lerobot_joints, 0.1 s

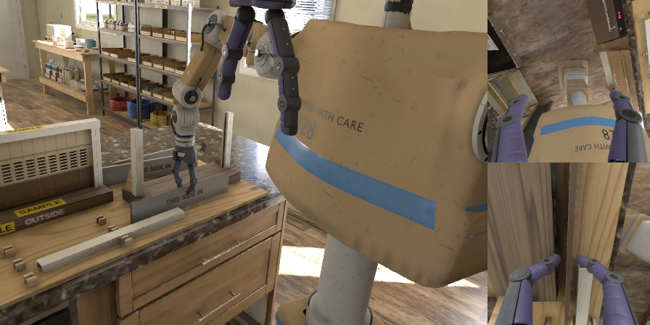R joints 7 101 -72 95 -25 7 -17, 110 -630 80, 0 0 -100, -31 95 0, 24, tips 0 -21 146, 0 20 147. L joints 153 2 -103 93 -75 62 -89, 277 64 524, 0 0 -100, 0 -100 0, 126, tips 0 75 146, 0 -74 147. Torso joints 734. Base. Camera 477 423 614, -45 -82 -37, -89 45 8
{"right_j1.pos": 7.1, "right_j2.pos": 100.9, "right_j3.pos": -72.1, "right_j4.pos": 94.6, "right_j5.pos": -24.9, "right_j6.pos": 6.7, "right_j7.pos": -17.3, "right_grip.pos": 19, "right_thumb_x.pos": 0.0, "right_thumb_y.pos": -21.1, "right_thumb_z.pos": 146.3, "right_index_x.pos": 0.0, "right_index_y.pos": 19.9, "right_index_z.pos": 146.8, "left_j1.pos": 153.0, "left_j2.pos": 1.9, "left_j3.pos": -103.4, "left_j4.pos": 92.5, "left_j5.pos": -75.3, "left_j6.pos": 62.4, "left_j7.pos": -88.6, "left_grip.pos": 100, "left_thumb_x.pos": 0.0, "left_thumb_y.pos": 74.6, "left_thumb_z.pos": 146.0, "left_index_x.pos": 0.0, "left_index_y.pos": -74.0, "left_index_z.pos": 146.6, "t1.pos": 734.4, "forward.pos": 0.0, "left.pos": 0.0, "turn_left.pos": 0.0}

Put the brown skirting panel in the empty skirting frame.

{"right_j1.pos": 6.9, "right_j2.pos": 100.2, "right_j3.pos": -72.3, "right_j4.pos": 94.1, "right_j5.pos": -24.5, "right_j6.pos": 6.3, "right_j7.pos": -17.5, "right_grip.pos": 19, "right_thumb_x.pos": 0.0, "right_thumb_y.pos": -21.0, "right_thumb_z.pos": 146.3, "right_index_x.pos": 0.0, "right_index_y.pos": 19.6, "right_index_z.pos": 146.9, "left_j1.pos": 153.0, "left_j2.pos": 1.9, "left_j3.pos": -103.4, "left_j4.pos": 92.6, "left_j5.pos": -75.3, "left_j6.pos": 62.4, "left_j7.pos": -88.6, "left_grip.pos": 100, "left_thumb_x.pos": 0.0, "left_thumb_y.pos": 74.6, "left_thumb_z.pos": 146.0, "left_index_x.pos": 0.0, "left_index_y.pos": -74.0, "left_index_z.pos": 146.6, "t1.pos": 734.5, "forward.pos": 0.0, "left.pos": 0.0, "turn_left.pos": 0.0}
